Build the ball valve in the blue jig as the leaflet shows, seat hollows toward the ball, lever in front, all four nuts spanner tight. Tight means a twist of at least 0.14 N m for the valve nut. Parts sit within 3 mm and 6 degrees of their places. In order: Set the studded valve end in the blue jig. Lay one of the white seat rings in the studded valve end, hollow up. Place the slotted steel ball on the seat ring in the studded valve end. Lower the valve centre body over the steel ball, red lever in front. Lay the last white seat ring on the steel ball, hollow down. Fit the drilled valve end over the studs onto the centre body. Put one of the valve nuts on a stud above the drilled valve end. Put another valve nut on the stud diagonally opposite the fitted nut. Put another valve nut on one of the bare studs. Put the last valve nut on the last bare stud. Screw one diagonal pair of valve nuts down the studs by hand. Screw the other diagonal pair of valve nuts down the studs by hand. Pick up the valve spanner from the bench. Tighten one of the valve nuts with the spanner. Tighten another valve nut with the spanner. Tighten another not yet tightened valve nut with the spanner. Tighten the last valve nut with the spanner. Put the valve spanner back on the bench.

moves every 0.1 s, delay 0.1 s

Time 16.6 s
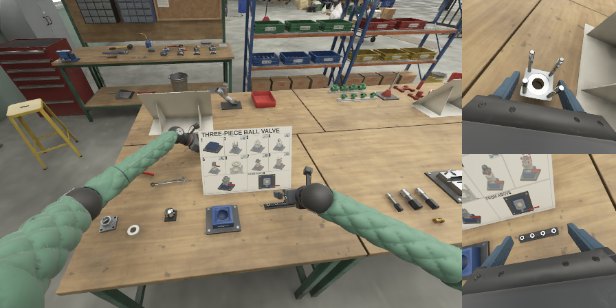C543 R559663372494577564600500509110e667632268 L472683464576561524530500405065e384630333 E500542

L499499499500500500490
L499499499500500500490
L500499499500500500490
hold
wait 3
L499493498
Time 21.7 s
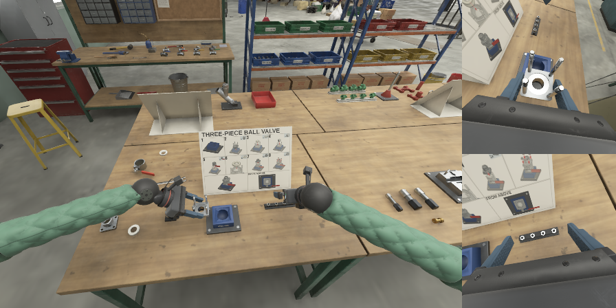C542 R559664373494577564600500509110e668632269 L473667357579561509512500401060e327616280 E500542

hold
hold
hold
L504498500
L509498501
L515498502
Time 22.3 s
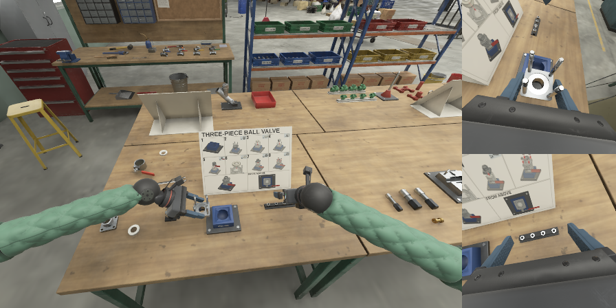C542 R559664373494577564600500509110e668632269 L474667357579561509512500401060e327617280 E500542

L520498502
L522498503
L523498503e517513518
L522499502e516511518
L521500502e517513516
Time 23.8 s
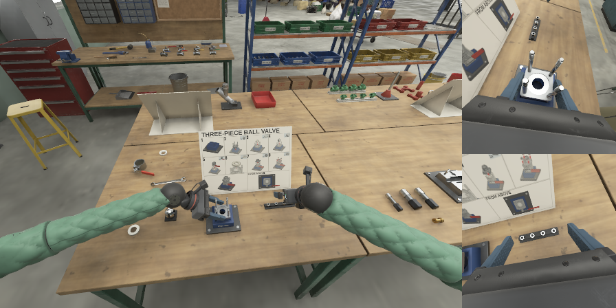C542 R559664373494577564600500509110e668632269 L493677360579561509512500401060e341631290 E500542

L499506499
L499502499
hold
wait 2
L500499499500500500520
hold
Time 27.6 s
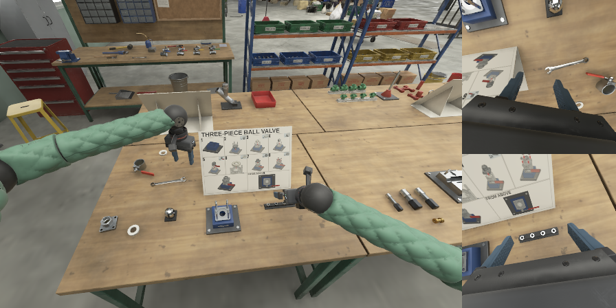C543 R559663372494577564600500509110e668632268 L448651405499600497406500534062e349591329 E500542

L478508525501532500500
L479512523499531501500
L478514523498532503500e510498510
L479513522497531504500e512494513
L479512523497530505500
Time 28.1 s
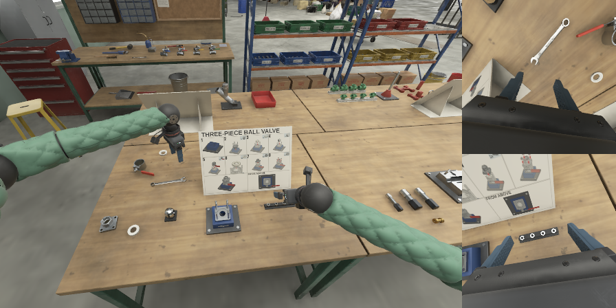C543 R559664372494577564600500509110e668632268 L436657419496600497441500581062e349589330 E500542

L478513523498531506500
L477514523499532507500
L477513524499531507500
L478513525500531507500
L478513525501531507500e513497512
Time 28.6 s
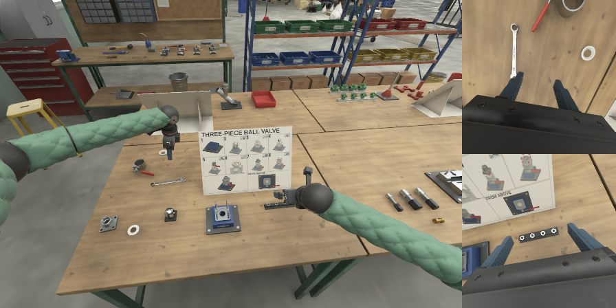C543 R559664372494577564600500509110e668632268 L425665432483599498495501600062e354587335 E500542

L478514525502531507500e511497510
L478513526503530507500
L479513525503530507500
L480513526504531506500
L480513526505531506500
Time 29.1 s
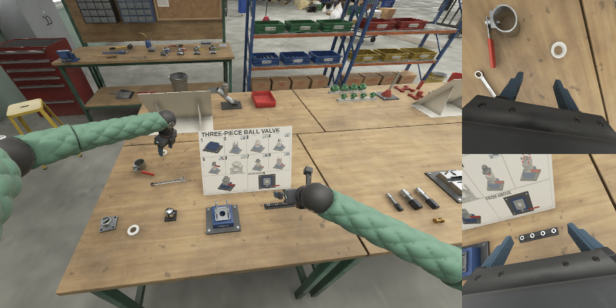C543 R559663372494577564600500509110e668632268 L413673446474595514550501586062e357585338 E500542

L480513526506531505500e504503503
L481513525506530504500
L485510520505525503500
L490507513504517502500
L495503507503509501500
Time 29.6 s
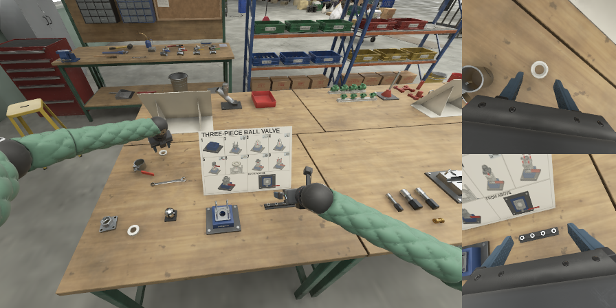C543 R559663372494577564600500509110e668632268 L403680460479591535587501550062e356585337 E500542

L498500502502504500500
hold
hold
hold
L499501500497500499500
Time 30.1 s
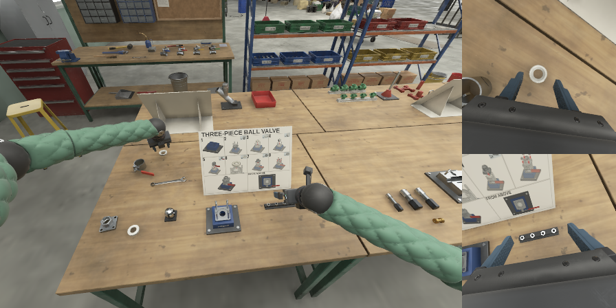C543 R559663372494577564600500509110e668632268 L402681461481591538589500545062e355586336 E500542

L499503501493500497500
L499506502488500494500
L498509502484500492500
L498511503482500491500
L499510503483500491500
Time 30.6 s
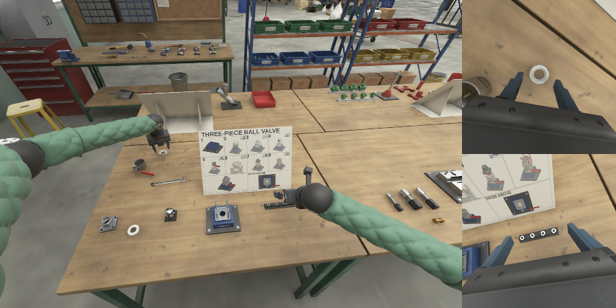C543 R559663372494577564600500509110e668632268 L401685463490598518589501545062e361588340 E500542

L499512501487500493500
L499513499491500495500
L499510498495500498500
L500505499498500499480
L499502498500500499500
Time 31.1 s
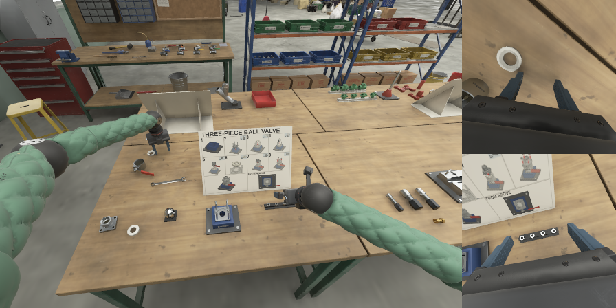C543 R559663372494577564600500509110e668632267 L401690463499600501589500545062e371593345 E500542

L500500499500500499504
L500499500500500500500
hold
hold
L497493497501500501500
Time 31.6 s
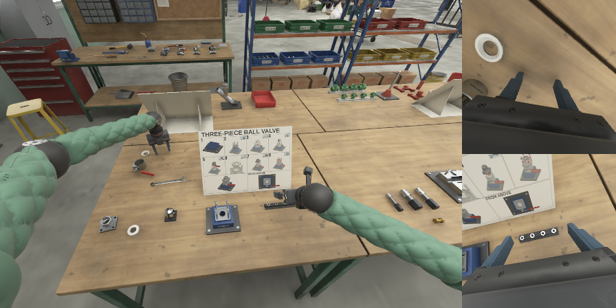C543 R559663372494577564600500509110e668632267 L401691463500600501589500545062e372594345 E500542

L492488497502500502500
L481483497507500504500
L470481496513500506500
L457482493519500509500
L454487492522500510500e462490473
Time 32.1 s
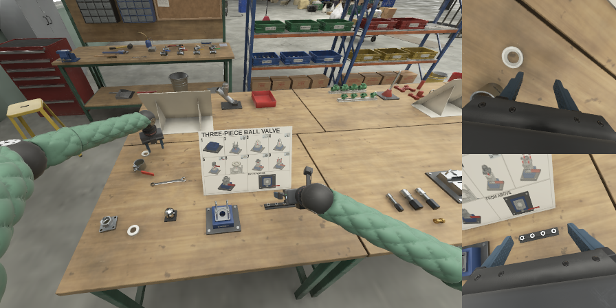C543 R559663372494577564600500509110e668632267 L391684462492598515589501545062e361589339 E500542

L462492494518500508500
L475495496512500506500
L490498498506500503500
hold
hold
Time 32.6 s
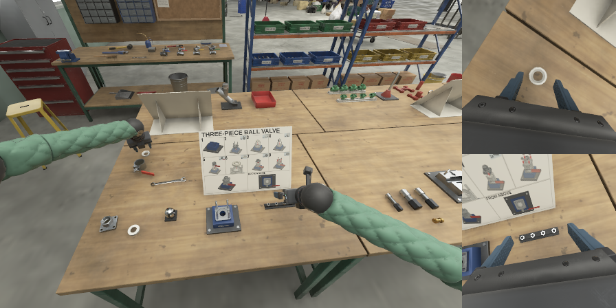C542 R559663372494577564600500509110e668632268 L377681460481591538589500545062e346585328 E500542

hold
hold
hold
hold
L499498499
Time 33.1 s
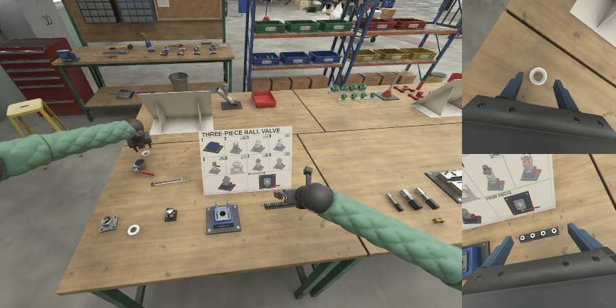C543 R559663372494577564600500509110e668632268 L377681460481591538589500545062e346585328 E500542

hold
hold
hold
L500500499497500499500
L500502500493500497500
L500506501488500494500
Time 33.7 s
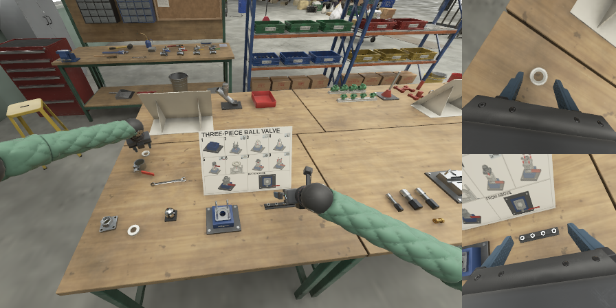C543 R559663372494577564600500509110e668632268 L377681460481591536589500545062e346585328 E500542

L500509501484500492500
L500511501482500491500
L501511501483500491500
L501512499486500493500
L501511499491500496500
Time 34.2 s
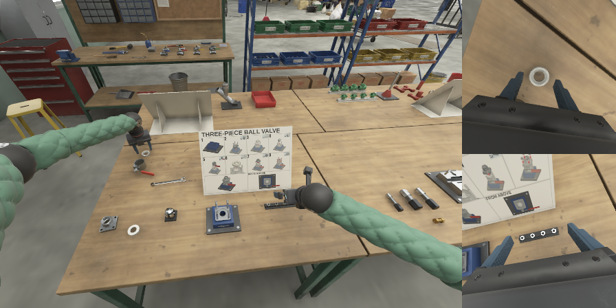C543 R559663372494577564600500509110e668632268 L376687461496599509589500545062e359590337 E500542

L500509498495500498500
L500505498498500499480
L500501498500500500500
L500499499
hold
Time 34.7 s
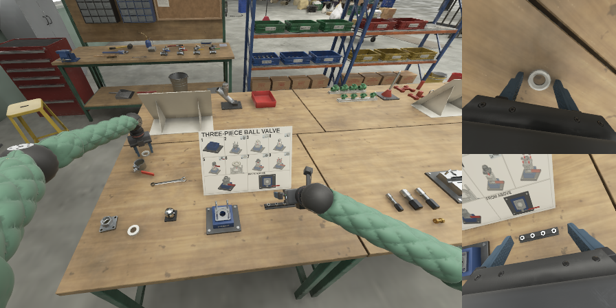C543 R559663372494577564600500509110e668632267 L376692461500600500589500545055e366594341 E500542

hold
hold
L501493498500500500497
L503487496
L508477490e495490500
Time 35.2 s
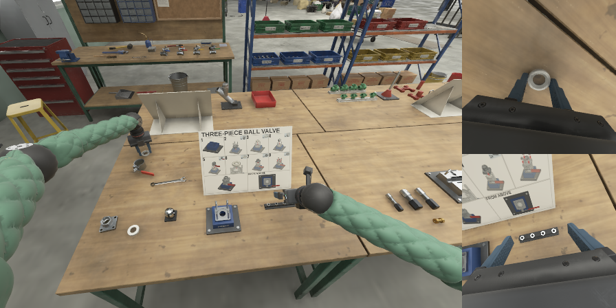C543 R559663372494577564600500509110e668632267 L377691461500600500589500545044e365594341 E500542

L516471484500501500500e488485496
L524469478500503500500
L532470471500503500500
L535473468500503500500
L538477466500503500500
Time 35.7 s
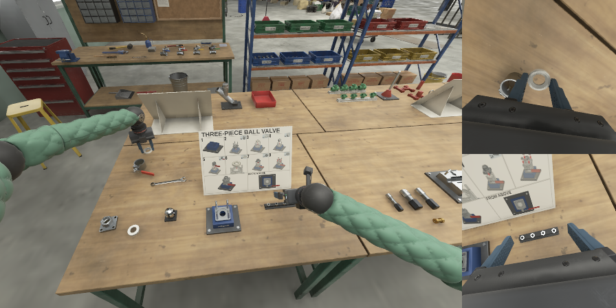C543 R559663372494577564600500509110e668632268 L388677450499600501591500542044e353585334 E500542

L538482466499503499500
L539483465499503499500e494494496
L539484464499504500500e496493498
L539483464499504500500e497495498
L540484464500503499500e499497500
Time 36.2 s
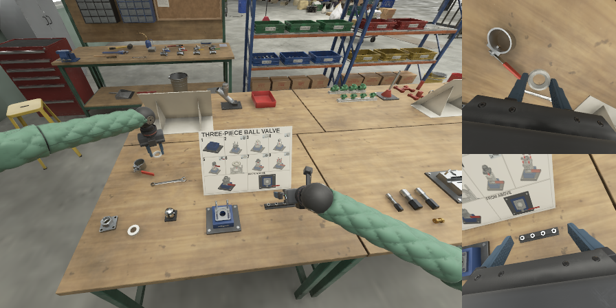C543 R559663372494577564600500509110e668632268 L409668432499600500593501536044e344580328 E500542

L540484465500503499500
L540483464499504500500
L539483464499504500500
L540483464499503499500
L539484464500503500500
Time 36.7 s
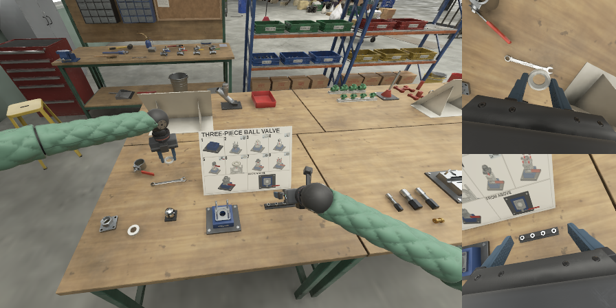C543 R559663372494577564600500509110e668632268 L430659414500600500596500530044e342577326 E500542

L539484465500503500500e508498509
L539485464499504500500e510497511
L540487463499504500500
L539492464499503499500
L539498464500503499500
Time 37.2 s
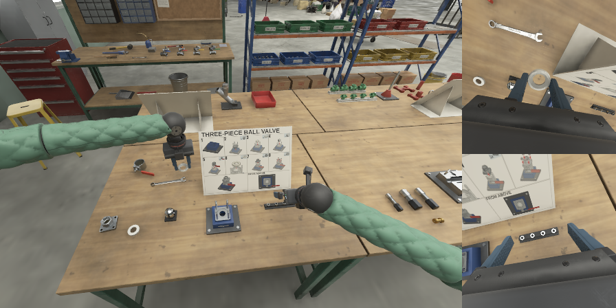C542 R559663372494577564600500509110e668632268 L451653395499600500597501524044e344576329 E500542

L538503464500504500500
L539508464500504500500
L539510464499503500500e523511518
L539511464499503500500
L538511465500504500500
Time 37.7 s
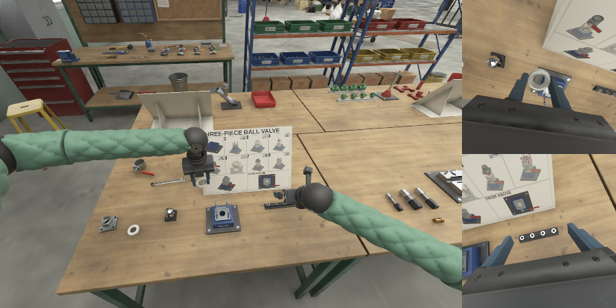C542 R559663372494577564600500509110e667632268 L472656376499600500598501518044e353581336 E500542

L538511464500504499500
L536510466500503499500
L526507474500502500500
L516504483
L507501492
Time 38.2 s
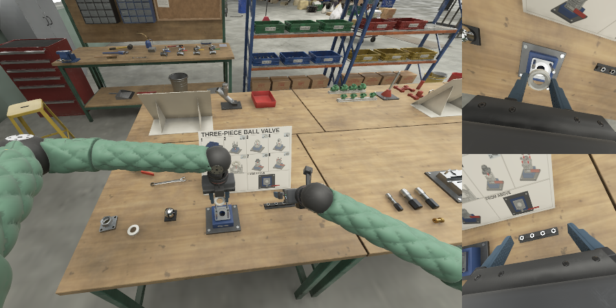C542 R559663372494577564600500509110e667632268 L489662360499600500599501512044e365588344 E500542

hold
L499499499500501499500
hold
L499499499500500500500
hold
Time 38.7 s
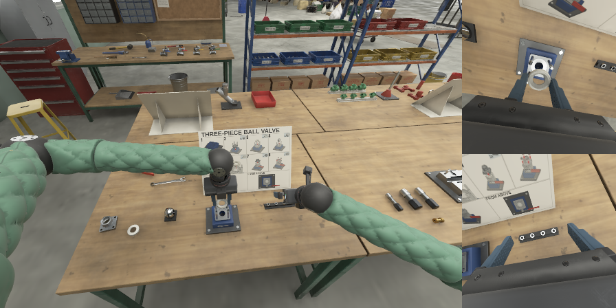C542 R559663372494577564600500509110e667632268 L491662359500600500599500511044e367589344 E500542

L499501499
L499505499
L498511499
L498516499
L499520498
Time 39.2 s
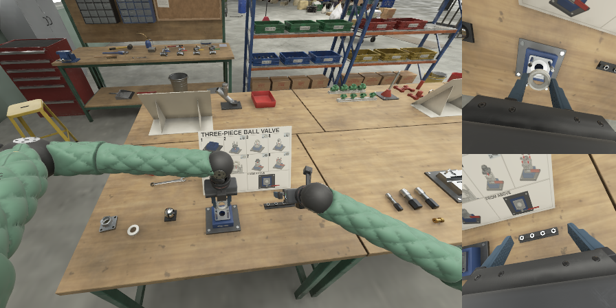C542 R559663372494577564600500509110e667632268 L491666359500600500599500512044e367591344 E500542

L500522498e505509500
L499521499
L499519499
L499516498
L499510498
